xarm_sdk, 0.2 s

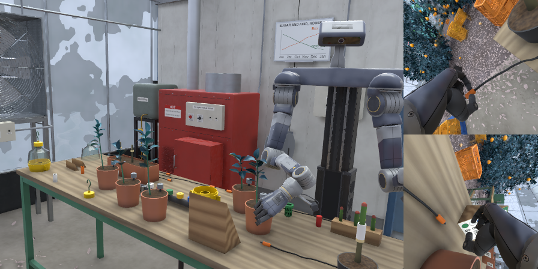R 508 -81 86, 1 -61 -79, 100 2 -1, 13, tips 17 27 107, 17 67 108, 6 43 74, -10 40 66, -21 39 60. L 476 507 140, -1 37 -93, -100 -3 0, 2, tips 19 -34 106, 20 -57 108, 6 -45 63, -10 -43 56, -22 -42 50. Base. Camera 1555 472 624, -77 -62 -18, -63 78 3
right.set_servo_cartesian([508.4, -80.7, 86.1, -179.5, 37.7, 91.4])
right.set_gripper_position(115)
right.move_thumb(17.0, 27.0, 106.6)
right.move_index(17.3, 66.6, 107.7)
right.move_middle(6.2, 43.4, 74.4)
right.move_ring(-10.0, 40.3, 66.2)
right.move_little(-21.5, 39.0, 59.8)
left.set_servo_cartesian([476.1, 506.9, 139.8, 180.0, 22.0, -88.1])
left.set_gripper_position(18)
left.move_thumb(19.4, -34.2, 105.8)
left.move_index(20.2, -57.2, 107.8)
left.move_middle(6.4, -45.3, 62.5)
left.move_ring(-9.8, -42.9, 55.8)
left.move_little(-22.1, -41.9, 50.2)
base.move(0.0, 0.0, 0.0)

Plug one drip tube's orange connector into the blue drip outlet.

right.set_servo_cartesian([498.3, -80.1, 58.4, -179.5, 37.6, 91.3])
right.set_gripper_position(116)
right.move_thumb(17.0, 26.8, 106.6)
right.move_index(16.8, 66.9, 107.5)
right.move_middle(6.1, 43.4, 74.6)
right.move_ring(-10.0, 40.3, 66.5)
right.move_little(-21.3, 39.0, 59.9)
left.set_servo_cartesian([476.2, 506.9, 139.8, 179.9, 22.0, -88.1])
left.set_gripper_position(0)
left.move_thumb(20.4, -43.5, 100.8)
left.move_index(20.8, -47.5, 101.5)
left.move_middle(6.4, -45.3, 62.6)
left.move_ring(-10.1, -43.8, 55.1)
left.move_little(-21.8, -41.9, 50.2)
